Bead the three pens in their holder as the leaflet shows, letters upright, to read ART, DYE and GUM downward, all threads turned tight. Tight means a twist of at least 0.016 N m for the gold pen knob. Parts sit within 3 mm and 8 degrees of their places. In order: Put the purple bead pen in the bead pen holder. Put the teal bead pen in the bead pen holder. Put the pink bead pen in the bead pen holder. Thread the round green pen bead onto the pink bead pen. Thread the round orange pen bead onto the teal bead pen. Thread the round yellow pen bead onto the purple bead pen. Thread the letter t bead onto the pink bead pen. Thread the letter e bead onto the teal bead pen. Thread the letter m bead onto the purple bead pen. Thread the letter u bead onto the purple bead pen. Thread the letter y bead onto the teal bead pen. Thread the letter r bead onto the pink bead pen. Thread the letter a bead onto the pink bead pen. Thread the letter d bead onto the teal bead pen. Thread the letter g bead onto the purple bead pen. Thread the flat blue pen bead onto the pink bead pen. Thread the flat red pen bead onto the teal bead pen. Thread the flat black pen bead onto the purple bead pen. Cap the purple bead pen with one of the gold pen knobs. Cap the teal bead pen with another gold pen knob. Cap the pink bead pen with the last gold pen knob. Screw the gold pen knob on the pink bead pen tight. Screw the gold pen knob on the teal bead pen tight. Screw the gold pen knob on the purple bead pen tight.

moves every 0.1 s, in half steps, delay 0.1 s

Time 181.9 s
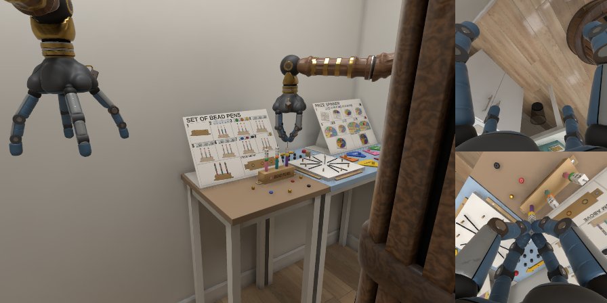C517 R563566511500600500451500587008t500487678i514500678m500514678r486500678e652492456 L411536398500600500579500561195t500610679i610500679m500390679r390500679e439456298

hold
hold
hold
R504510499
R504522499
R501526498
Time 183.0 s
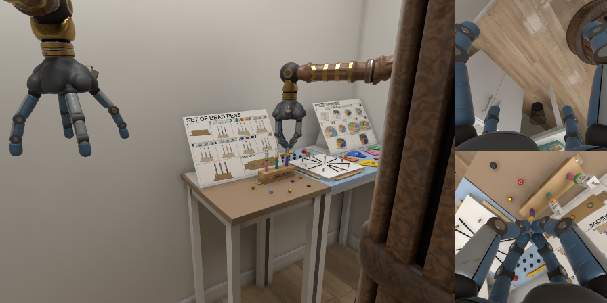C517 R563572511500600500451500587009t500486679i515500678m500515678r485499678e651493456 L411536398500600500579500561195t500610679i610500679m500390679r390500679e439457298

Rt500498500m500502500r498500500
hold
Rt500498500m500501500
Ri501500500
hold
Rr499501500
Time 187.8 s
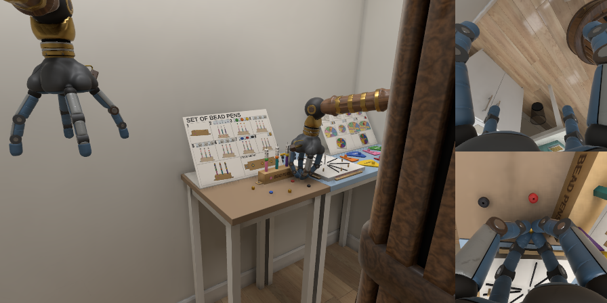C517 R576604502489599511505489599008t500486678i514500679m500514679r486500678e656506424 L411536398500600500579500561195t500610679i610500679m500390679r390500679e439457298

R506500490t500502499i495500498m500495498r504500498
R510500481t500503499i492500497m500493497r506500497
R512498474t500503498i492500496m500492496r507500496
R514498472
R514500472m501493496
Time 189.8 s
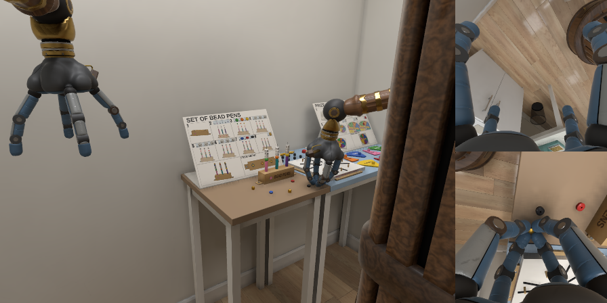C517 R587604484489599512505489599010t500485678i515500679m500515679r485500678e679497426 L411536398500600500579500561195t500610679i610500679m500390679r390500679e439457298

Rt500496500m500503500
Rt500496500r498500500
Ri501500500
hold
Rt500499501
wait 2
R502476500
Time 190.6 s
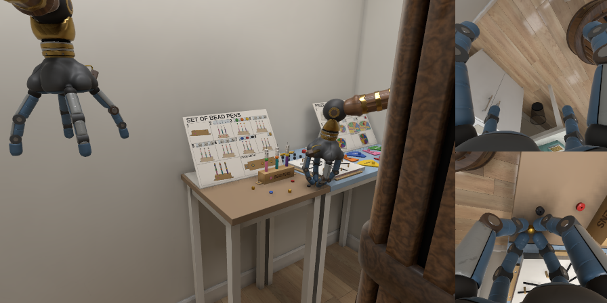C517 R587604484489599512505489599018t500481678i518500679m500518679r482500678e679497426 L411536398500600500579500561195t500610679i610500679m500390679r390500679e439457298

R496454501500504500500
R470452513500512500500t500501500i501500500m500501500r499500500
R440462525500522500500
R425470529500526500500r499500501
R425476531502526500500t500500501i501500500m500501500r499500501
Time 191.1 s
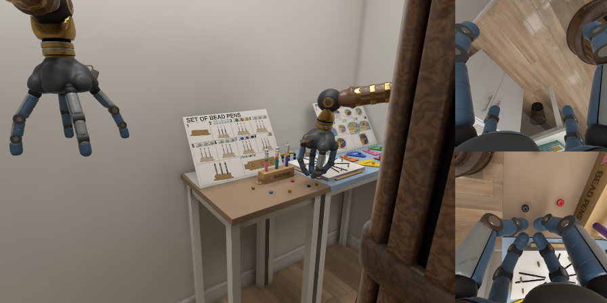C517 R580594487490599512514489598018t500481678i519500679m500519679r481500678e674500426 L411536398500600500579500561195t500610679i610500679m500390679r390500679e439457298

R438482525502522500500
R457486517502516500500
R481492507502508500500
hold
hold
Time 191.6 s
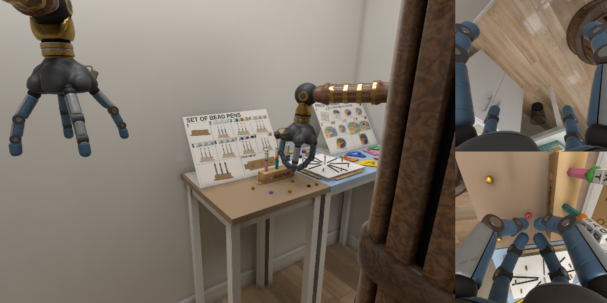C517 R566590493493599514530489595019t500481679i520500679m500520679r480500679e655506423 L411536398500600500579500561195t500610679i610500679m500390679r390500679e439457298

hold
R500518500
R500538500
R500544500
R500540502
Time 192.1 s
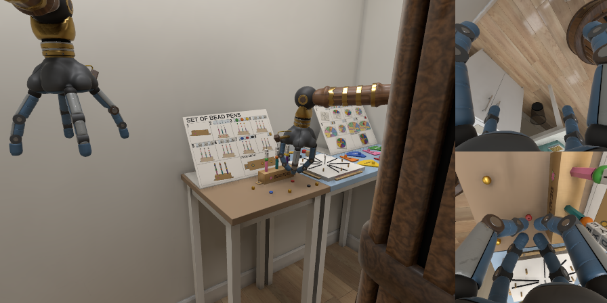C517 R566594493493599514530489595019t500481679i520500679m500520679r480500679e654507423 L411536398500600500579500561195t500610679i610500679m500390679r390500679e439457298

R502530501
R502522500
R502520500
R502518500
hold
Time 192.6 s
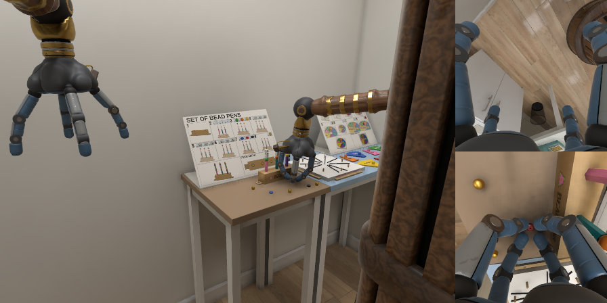C517 R566603494493599514530489595019t500481679i520500679m500520679r480500679e651507422 L411536398500600500579500561195t500610679i610500679m500390679r390500679e439457298

Rt500502500i497500500m500498500r503500500
R502504500t500504500i495500500m500495500r505500500
Ri495500500
Rt500504501i494500500m500495500r504499500
Rt500503501i494500500m500495500r504499501
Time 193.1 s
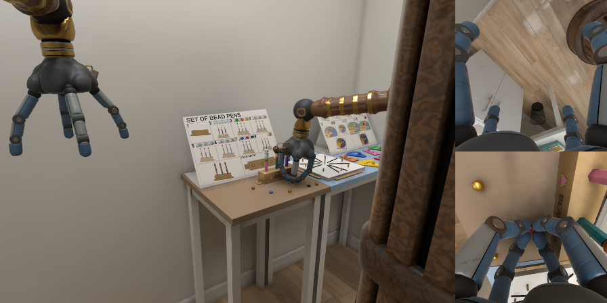C517 R565604494493599514530489595011t500486678i516500679m500516679r485501678e650507422 L411536398500600500579500561195t500610679i610500679m500390679r390500679e439457298

Rt500503501i494500500m500495500r504499501
Rt500504500i493500499m500494499r505499500
Rt500502499i495500497m500496498r503500498
hold
Rt500501498
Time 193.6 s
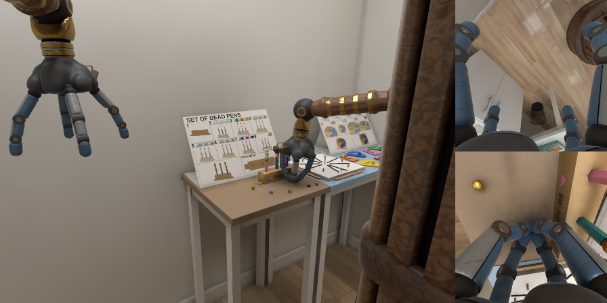C517 R565603494493599514530489595003t500489679i512500680m500512680r489500679e651507422 L411536398500600500579500561195t500610679i610500679m500390679r390500679e439457298

hold
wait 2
R501502489t500504498i493500496m500494496r506500496
R501500477m500493496r507500496
R499498471t500504498
R499500469i493499497r505500498
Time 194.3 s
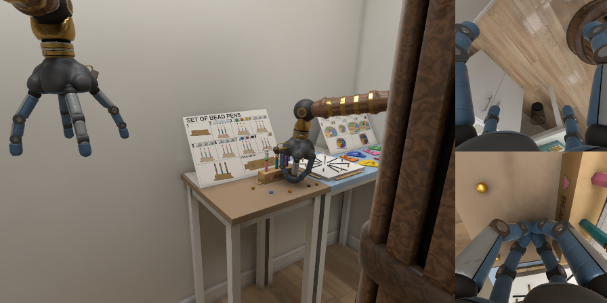C517 R565604492493599514530488595001t500490678i511500679m500511678r490500677e652507422 L411536398500600500579500561195t500610679i610500679m500390679r390500679e439457298

R499500469i492499496r505500498
R499500469
R499500471t500504498
R500500473
R500502484t500501499i496499497m499498498r502500498
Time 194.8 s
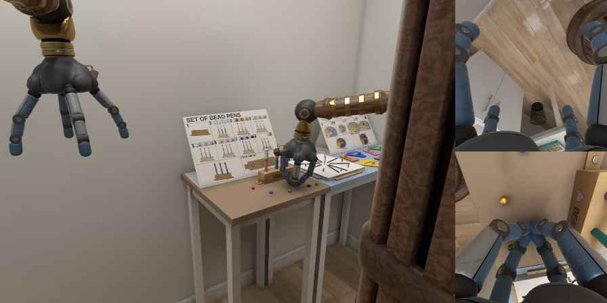C517 R564603484493599515530488595002t500489678i511501679m501511678r489500678e655507421 L411536398500600500579500561195t500610679i610500679m500390679r390500679e439457298

R502502493t500495500i504499499m499504500r496500500
Rt500491501i509499500m499509501r491499501
hold
Rt500494501m499507501r494500501
Rt500495501
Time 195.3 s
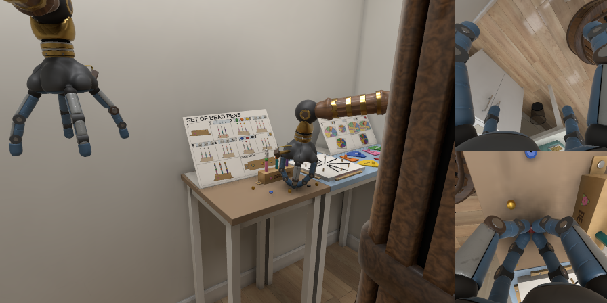C517 R564603482493599514530488595014t500484678i517500678m501517678r483500678e656507421 L411536398500600500579500561195t500610679i610500679m500390679r390500679e439457298

Rm500501500r498500500
Rt500496501r498500500
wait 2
Rt500497502
hold
R501494498
R501472498
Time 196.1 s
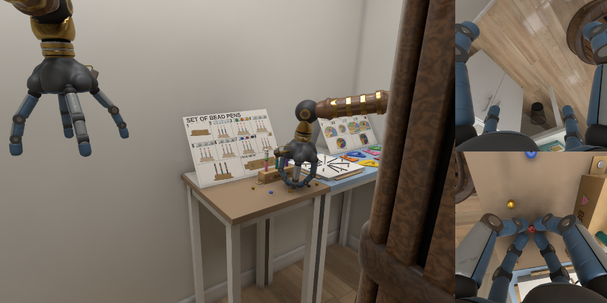C517 R564603482493599514530489595020t500480679i520500679m500520679r480500678e656507421 L411536398500600500579500561195t500610679i610500679m500390679r390500679e439457298

R501444498498502500500t500499500e505498497
R495420495496502499500t500502499e495500497
R487406491491500496500e481504498
R485400489490498494500e468508497
R485398489490500494500
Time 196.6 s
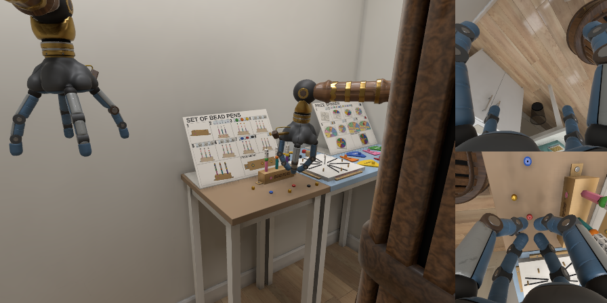C517 R562584480494599510530492595021t500479679i520500679m500520679r480500678e657506421 L411536398500600500579500561195t500610679i610500679m500390679r390500679e439456298

R485400489488500493500
R485404489488500493500
R487420489490500494500
R494442491495500495500
R499470494
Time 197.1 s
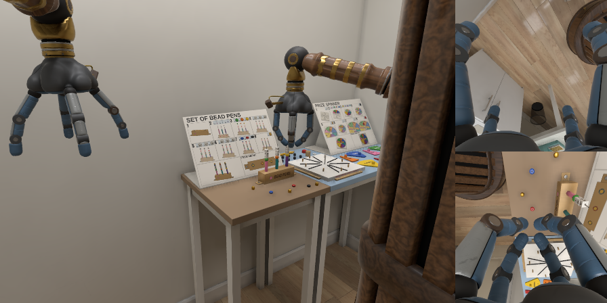C517 R558560478499600501530499595021t500480679i520500679m500520679r480500678e644509419 L411536398500600500579500561195t500610679i610500679m500390679r390500679e439456298

hold
R503498497
hold
Ri501500500m500501500r500500501
Rt500487505i517500506m500513505r483500506
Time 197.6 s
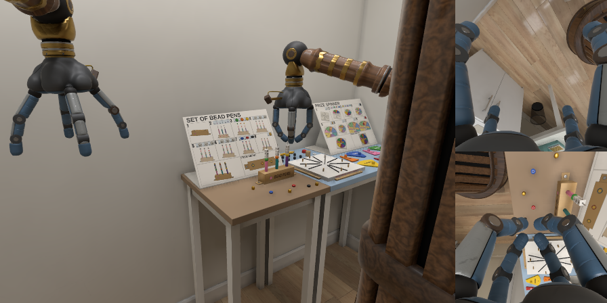C517 R558557477500600501530499595021t500480679i520500679m500520679r480500678e641509418 L411536398500600500579500561195t500610679i610500679m500390679r390500679e439456298

Rt500458509i557500509m500542509r446500510
Rt500429505i603500493m500571505r406500497
Rt500436499i599500481m500572497r395500476
Rt500453492i568500475m500554491r425500471
Rt500474492i531500482r464500479
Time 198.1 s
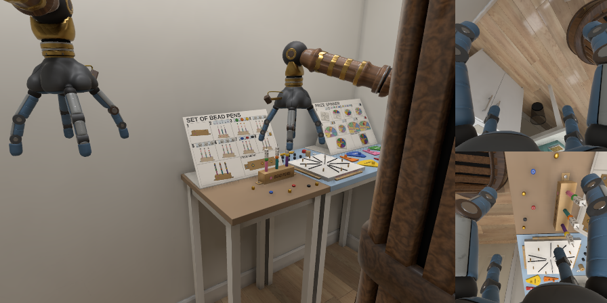C517 R558557477500600501530499595162t500409685i620500676m500591685r381500676e641509418 L411536398500600500579500561195t500610679i610500679m500390679r390500679e439456298

Ri514500490r484500487
Ri511500491
Rr495500496
Rt500501500
R501500498t500508500m500497500r499500500
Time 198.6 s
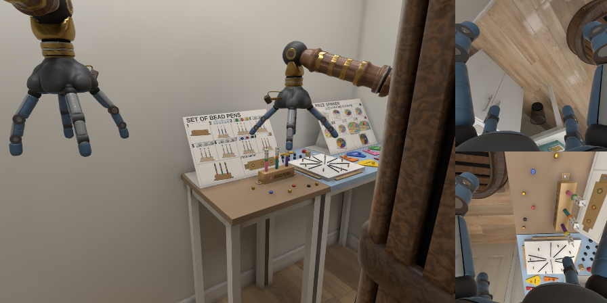C517 R558557477500600501530499595195t500389679i644500659m500609679r355500658e641509418 L411536398500600500579500561195t500610679i610500679m500390679r390500679e439456298

R497498495t500514500i501500499m500491500
R492496492498500500500m500488500
R494496493t500509500m500488500
Rt500505500m500489500
Rt500504500m500489500
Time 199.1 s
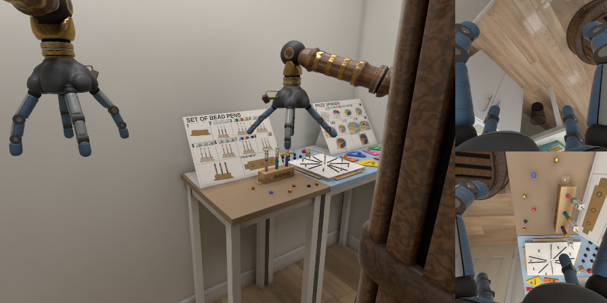C517 R556557476500600500530500595171t500405679i646500657m500596679r354500658e639510417 L411536398500600500579500561195t500610679i610500679m500390679r390500679e439456298

R504500499t500505500m500488500
Rt500506500m500488500
Rt500508500m500488500
Rt500508500m500488500
Rt500508500m500488500
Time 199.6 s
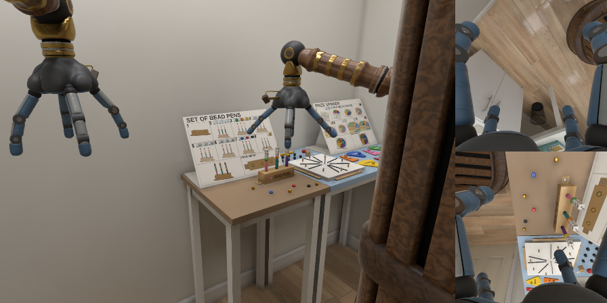C517 R556557476500600500530500595144t500414679i646500657m500578679r354500658e639510418 L411536398500600500579500561195t500610679i610500679m500390679r390500679e439456298

Rt500508500m500488500
Rt500508500m500488500e516494525
Rt500508500m500488500e531488544
Rt500508500m500488500e532486548
Rt500510500m500488500e530484548
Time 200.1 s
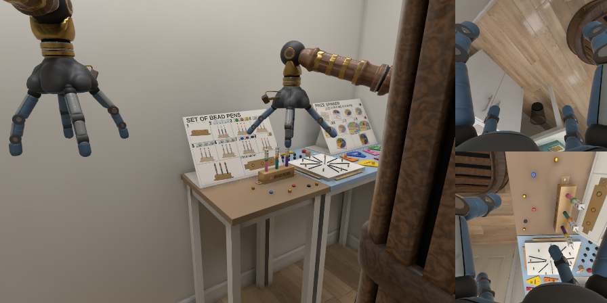C517 R556557476500600500530500595114t500427679i646500657m500561679r354500658e642508422 L411536398500600500579500561195t500610679i610500679m500390679r390500679e439456298

Rt500512500m500488500e529482551
Rt500512500m500488496e527480551
Rt500512500m500488491e526478549
Rt500512500m500489489e525476550
Rt500512499m500488487e518482539
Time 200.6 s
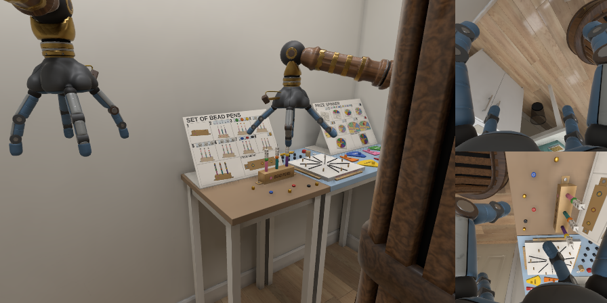C517 R556557476501600500530500595078t500444679i646500657m500542673r354500658e650503436 L411536398500600500579500561195t500610679i610500679m500390679r390500679e439456298

Rt500512494m500488492
Rt500512490m500489495
Rt500510489m500490499
Rt500512489m500494499
Rt500511493m500495500
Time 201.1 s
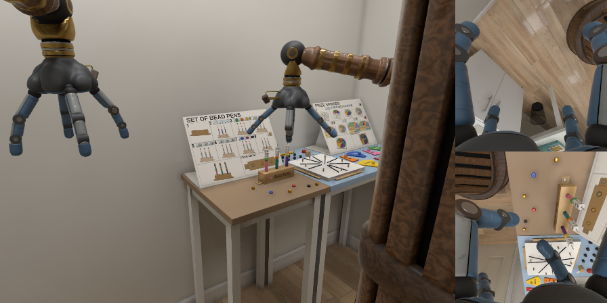C517 R556557476500600500530500595043t500463668i646500657m500526663r354500658e653501440 L411536398500600500579500561195t500610679i610500679m500390679r390500679e439457298

Rm500495500
Rt500505499
Rt500504500
Rt500504500
Rt500506500
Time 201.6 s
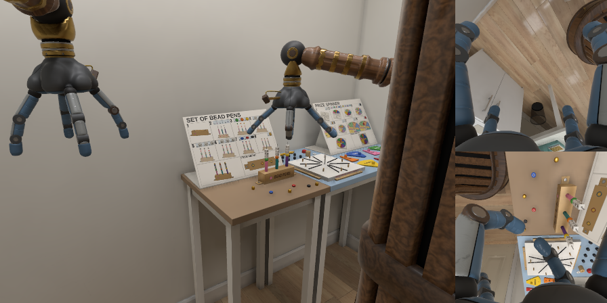C517 R556557476500600500530500595026t500474663i646500657m500520663r354500658e653501440 L411536398500600500579500561195t500610679i610500679m500390679r390500679e439457298

Rt500501499m500499499
Rt500502498i498500502m500496497r501500501
Rt500501500i501500500m500499499r500500499
Rt500502501m500501501
Rt500502501
R497504497500498500500r495500496
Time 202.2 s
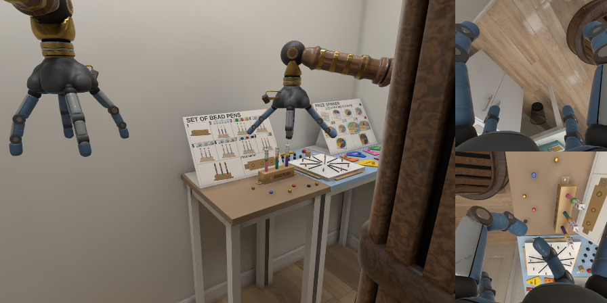C517 R556557476500600500530500595020t500479662i646500657m500518662r357500660e653501440 L411536398500600500579500561195t500610679i610500679m500390679r390500679e439457298

R488516493500494500500r495500496
R479538489500490500500
R472564486502486501500
R468582485502484501500
R465586482500482502500e470502503
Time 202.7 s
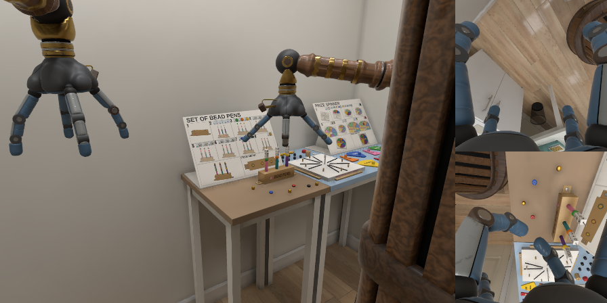C517 R551566474501600500523500597020t500480663i647500657m500520663r354500658e649502441 L411536398500600500579500561195t500610679i610500679m500390679r390500679e439457298

R465586482500484502500e467502506
R467586483500484502500e464504503
R469576485500486502500e465504500
R477558489501488504500
R488536493501492504500
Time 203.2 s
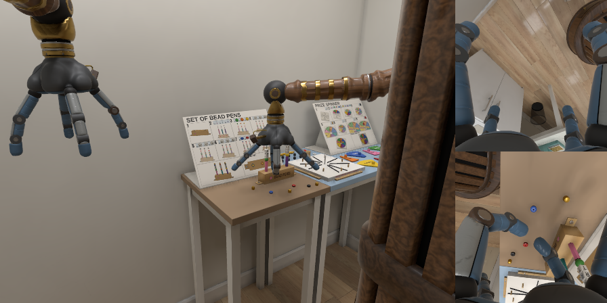C517 R541589470501600499508501600020t500480663i646500657m500520663r354500657e639502442 L411536398500600500579500561195t500610679i610500679m500390679r390500679e439457298

R497512497
hold
hold
hold
R502526500
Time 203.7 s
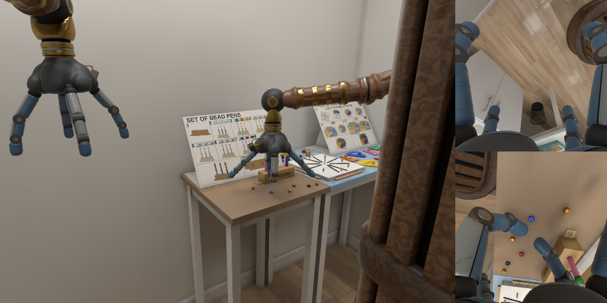C517 R539594469500600500504500600020t500480663i646500657m500520663r354500657e638503441 L411536398500600500579500561195t500610679i610500679m500390679r390500679e439457298

R502550500
R501548498
R502536500
R504530499e488498503
R504524499
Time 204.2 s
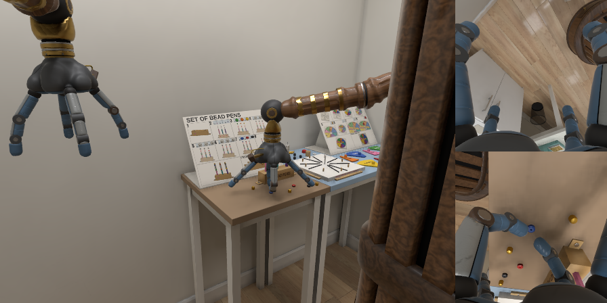C517 R539604469500600499504501600020t500480663i646500657m500520663r354500657e635503440 L411536398500600500579500561195t500610679i610500679m500390679r390500679e439457298

R502514500
hold
hold
Rt500502500m500497500
Rt500505500m500495500
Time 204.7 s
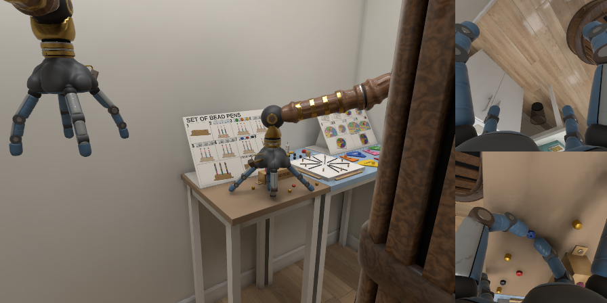C517 R539608469500600500504500600020t500480663i646500657m500520663r354500657e634503440 L411536398500600500579500561195t500610679i610500679m500390679r390500679e439456298

Rm500495500
Rt500505500m500494499
Rt500505500m500494499
Rm500495500
Rt500500499i499500501m500498498r501500500
